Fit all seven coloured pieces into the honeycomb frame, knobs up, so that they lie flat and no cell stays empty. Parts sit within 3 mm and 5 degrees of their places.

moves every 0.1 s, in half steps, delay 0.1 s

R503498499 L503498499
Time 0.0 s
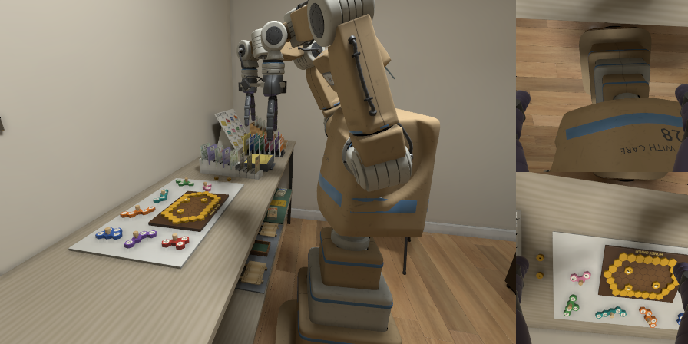C519 R490530496500600500486500401126t500426646i500574647e545472508 L507529431500600500514500599126t500575646i500426647e534468381

R503492499 L503494499
R503480499e498484496 L503480499e504482501
R506464499e497466501 L504464498e506462499
R504450501e499458494 L504450501e512452500
R503444499e501460479 L503444499e519452508
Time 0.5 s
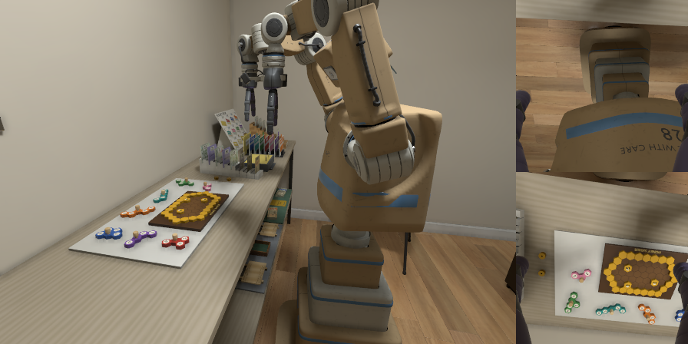C519 R490524496500600500486500401126t500426646i500574647e546468507 L507524431500600500514500599126t500575646i500426647e536464381

R501448498e501462484 L501448498e515456507
R501454498e499462494 L503454499e506458502
R502458501e497460498 L502456501e504456501
R502460501e497462501 L502458501e503458499
R503462499e497462505 L501462498e499460497
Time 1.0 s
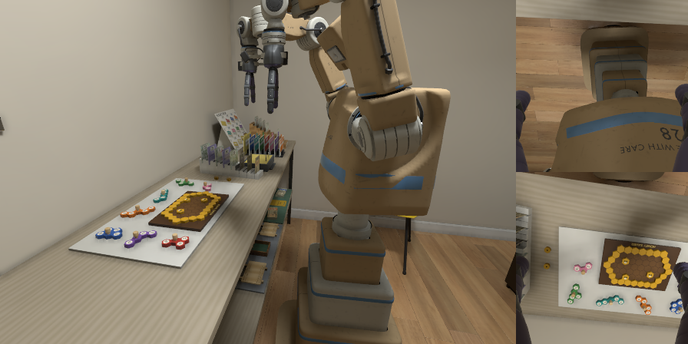C519 R490510496500600500486500401126t500426646i500574647e546455504 L507510431500600500514500599126t500575646i500426647e540449382

R503474499e493466515 L501474498e491464492
R503488499 Le493482493
hold
hold
hold
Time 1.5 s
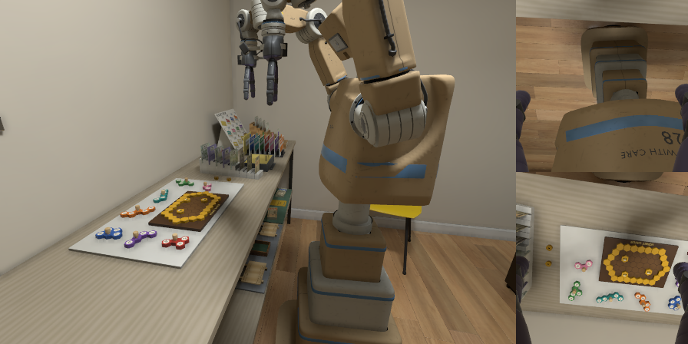C519 R489507496500600500486500401126t500426646i500574647e546450506 L507507431500600500514500599126t500575646i500426647e539444381

hold
R503494499t500508500i500492500
R503490499t500512500i500488500
Rt500511500i500489500
Rt500509499i500490499
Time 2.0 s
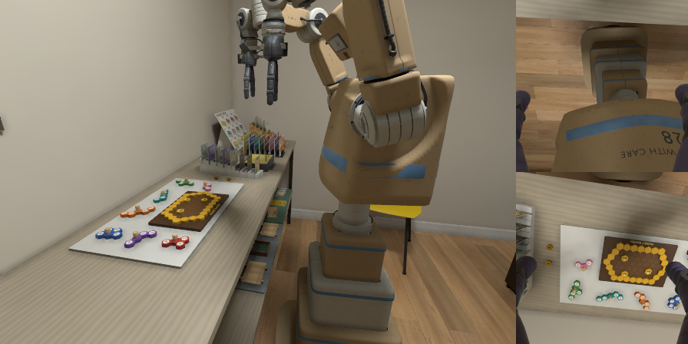C519 R490506496500600500486500401112t500435646i500564647e546450505 L507507431500600500514500599126t500575646i500426647e539444381

Rt500506500i500489500
Rt500505500i500489500
Rt500506500i500488500
Rt500507500i500489500
Rt500507500i500489500
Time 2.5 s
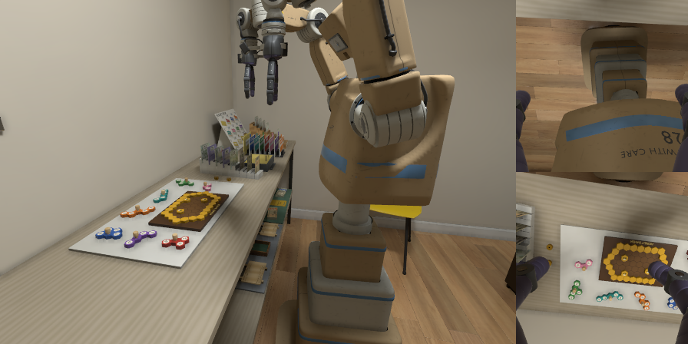C519 R490506496500600500486500401086t500445646i500548647e546450505 L507507431500600500514500599126t500575646i500426647e539444381

R506496499t500508500i500488500
Rt500508500i500488500
Rt500508500i500488500
Rt500508500i500488500
Rt500508500i500493500
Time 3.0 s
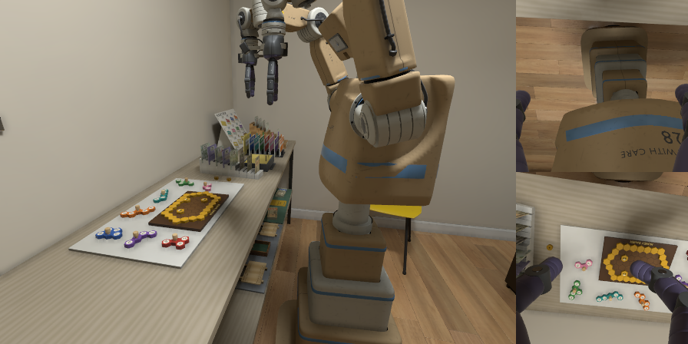C519 R490506496500600500486500401058t500457646i500532647e547450505 L507507431500600500514500599126t500575646i500426647e539444381

Rt500512500i500494500
Rt500512500i500496500
Rt500512500 B499501505
Rt500504499i500490498 B496503516
Rt500503500i500499500 B493505529
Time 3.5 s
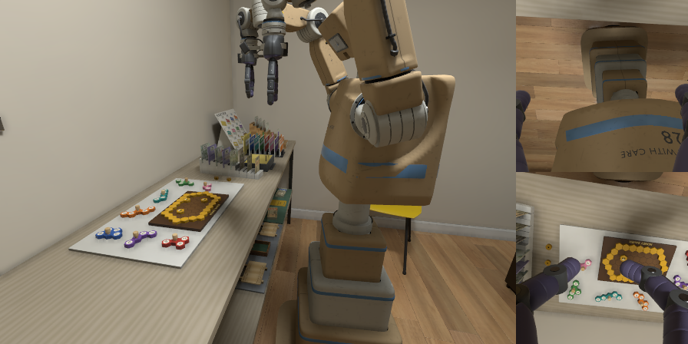C519 R489506495500600500487500401033t500474646i500523647e546450504 L507507430500600500513500599126t500575646i500426647e540444380

Rt500502500 B491507542
B488509552
B485510562
B484511569
B483512574
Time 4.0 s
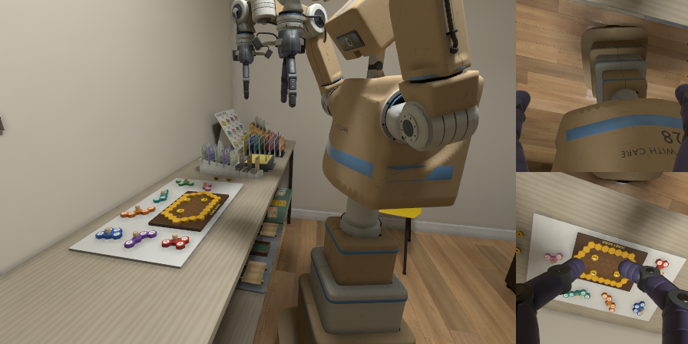C519 R487506472500600500506500400030t500476646i500522647e542450494 L517507412500600500495500600126t500575646i500426647e556444370

B482513576
B482512575
B483511571
B484511567
B486510559
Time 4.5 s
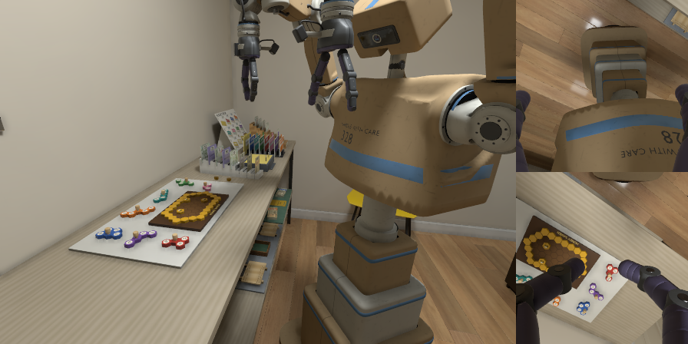C519 R492506439500600500533500406030t500476646i500523647e538450475 L537507389500600500467500594126t500575646i500426647e585444360

B488509550
B491507540
B494504526
B497502513
B500500507
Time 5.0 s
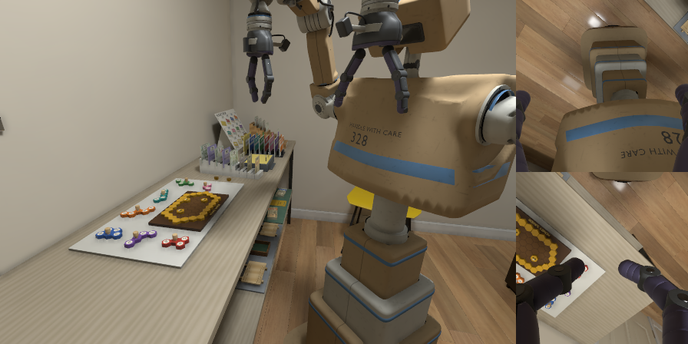C519 R498506422500600500547500412030t500476646i500523647e538450463 L550507379500600500453500588126t500575646i500426647e605444358

B503498512
B505496524
B507494536
B509493547
B511492556
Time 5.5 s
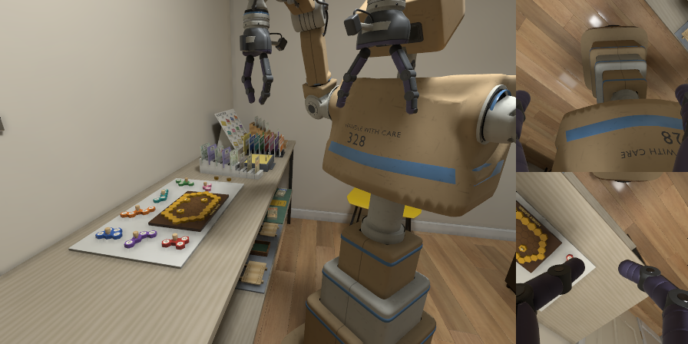C519 R496506413500600500555500416030t500476646i500523647e534450459 L551507376500600500446500584126t500575646i500426647e608444359

B513490565
B514489572
B515489574
B516489577
B515489576
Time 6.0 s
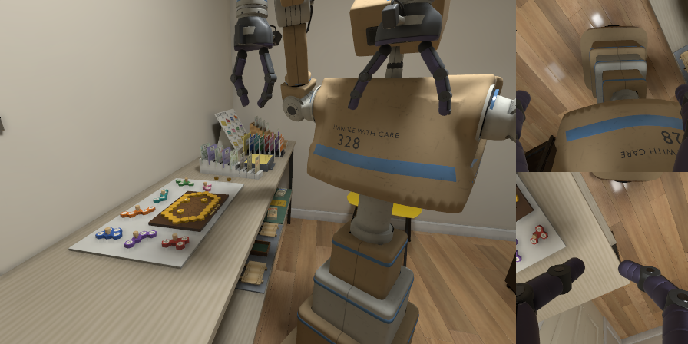C519 R495506388500600500574500433030t500476646i500523647e520450442 L558507366500600500426500567126t500575646i500426647e616444364

B515489575
B514490572
B512491565
B511492557
B510493550
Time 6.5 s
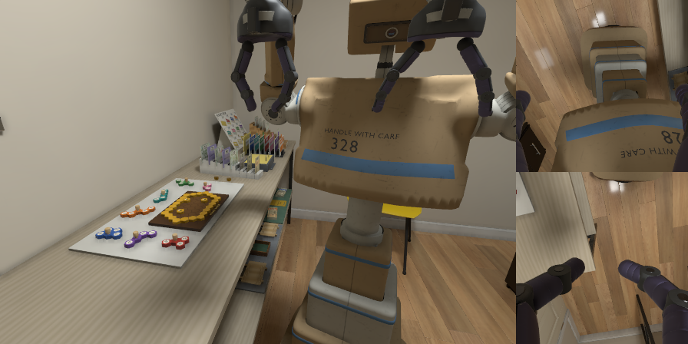C519 R500506363500600500589500455030t500476646i500523647e510450421 L567507358500600500411500545126t500575646i500426647e624444372

B508494539
B505495527
B503498515
hold
hold
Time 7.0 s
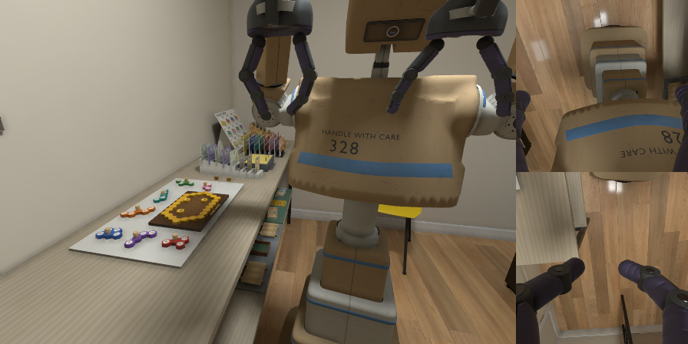C519 R505506353500600500594500465030t500476646i500523647e508450410 L572507356500600500406500535126t500575646i500426647e627444376

hold
hold
hold
R501500503 L501494503
Re480490494 L502484504e499486504
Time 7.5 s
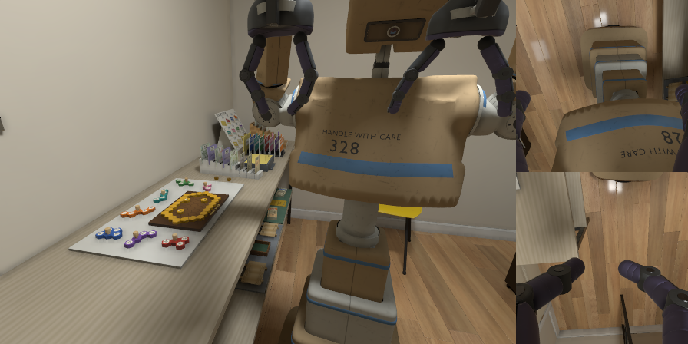C519 R505506353500600500594500465030t500476646i500523647e508450410 L572506356500600500406500535126t500575646i500426647e627444377

Re467480493 L502474504e502474504
Re459476490 L501468503e502466504
Re456476490 L499466502e502466504
Re458476492 L502464501e501464506
Re465480492 L502466501e501466503
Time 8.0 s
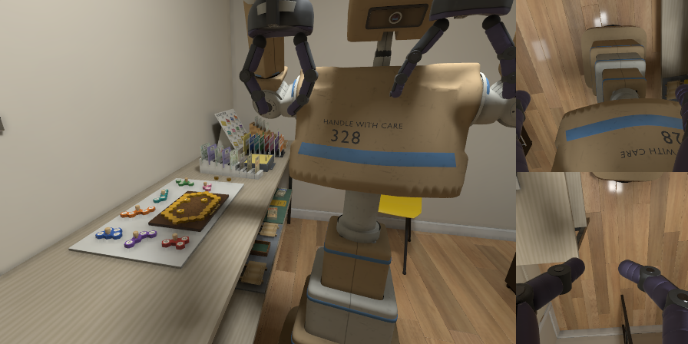C519 R505506353500600500594500465030t500476646i500523647e499445409 L571499356500600500406500535126t500575646i500426647e628438378

Re474484493 L501472503e501472503
R501496503 L501480503e501480503
L503490502
hold
R503496502
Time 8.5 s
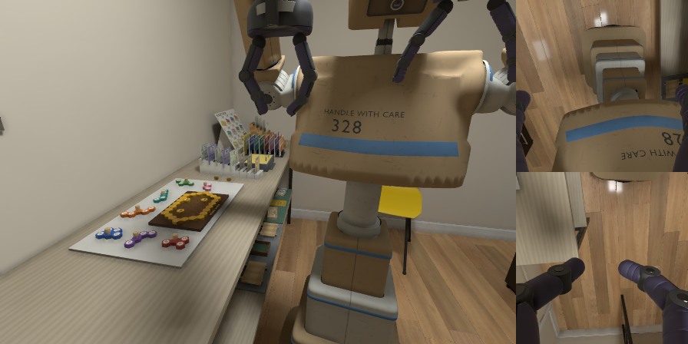C519 R504506353500600500594500465030t500476646i500523647e493440408 L572494356500600500406500535126t500575646i500426647e629431379

L501496503
hold
hold
R503498507 B501500501
R502498511 B504500500
R505498515 B507501500
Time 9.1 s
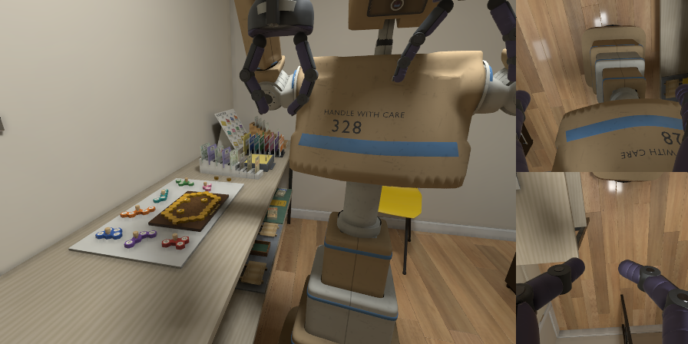C519 R505506353500600500594500465030t500476646i500523647e493440408 L572494356500600500406500535126t500575646i500426647e628431380

R505498518 B509502500
R506498523 B512502500
R508498529 B513501500
R508498529 B514501499
R508498529 B514502499
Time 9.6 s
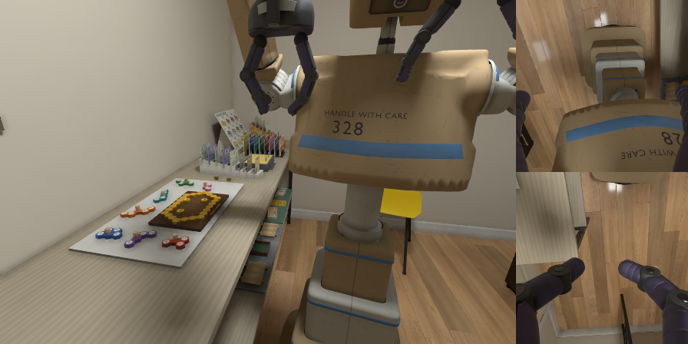C519 R505506353500600500594500465030t500476646i500523647e487440406 L570494350500600500406500535126t500575646i500426647e627431374

R508496529 B513502500
R508496524 B511502500
R507498519 B509501500
R505498515 B507501500
hold
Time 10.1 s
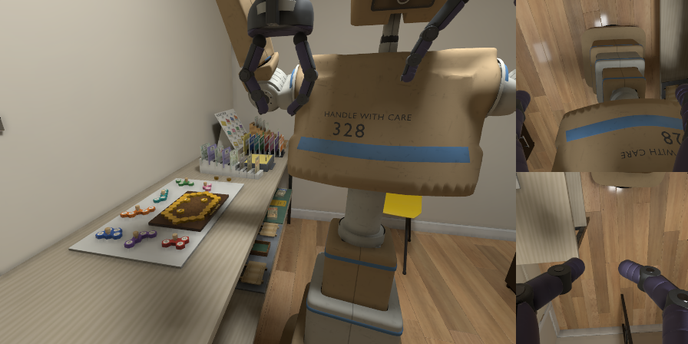C519 R505506352500600500594500465030t500476646i500523647e481439403 L569494344500600500406500535126t500575646i500426647e626431368

hold
hold
B498500500
B489497500
B476493500
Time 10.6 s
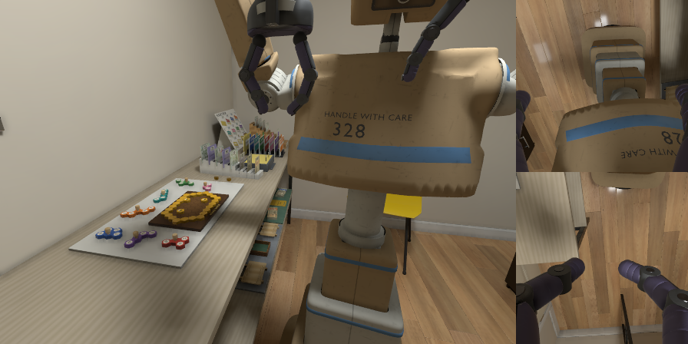C519 R505506353500600500594500465030t500476646i500523647e481439403 L569494343500600500406500535126t500575646i500426647e626431367

B467491500
B467491500
B476494500
hold
hold
